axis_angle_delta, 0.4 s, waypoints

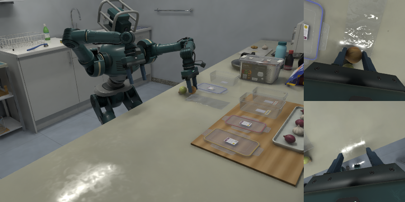R 525 -203 174, 30 1 -95, 3 -100 0, 70. L 581 138 48, 23 4 -97, 20 -98 1, 46. Base. Camera 1479 -855 569, -72 56 -41, 62 78 -4

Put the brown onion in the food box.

right position: 0.0 0.0 0.0
left position: 0.0 3.8 6.2; rotation: -0.64 0.14 -0.76 0.1; gripper: 4.2
base: 0.0 0.0 0.0
